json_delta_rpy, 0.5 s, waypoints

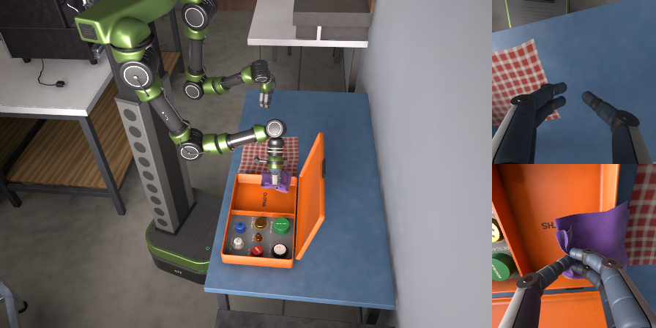R 534 -113 87, 2 1 -100, -28 96 0, 0, tips 0 -10 144, 12 3 146, -12 2 146. L 334 313 132, 0 0 -100, 2 100 0, 22, tips 0 20 146, 12 -19 147, -12 -19 146. Base. Camera 927 -1199 1334, -31 64 -70, 92 39 -5

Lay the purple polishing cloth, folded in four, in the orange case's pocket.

{"right": {"position": {"x": 16.6, "y": -55.0, "z": -36.5}, "rotation": {"roll": -0.3, "pitch": 1.2, "yaw": 0.0}, "thumb": {"thumb_x": 0.0, "thumb_y": 18.5, "thumb_z": -10.3}, "index": {"index_x": 0.0, "index_y": -13.9, "index_z": -7.1}, "middle": {"middle_x": 0.0, "middle_y": -14.8, "middle_z": -7.6}}, "left": {"position": {"x": -0.1, "y": 0.1, "z": 0.0}, "thumb": {"thumb_x": 0.0, "thumb_y": 0.5, "thumb_z": -0.3}, "index": {"index_x": 0.0, "index_y": -0.2, "index_z": 0.1}, "middle": {"middle_x": 0.0, "middle_y": -0.3, "middle_z": 0.8}}, "base": {"forward": 0.1, "left": -0.2, "turn_left": 0.0}}
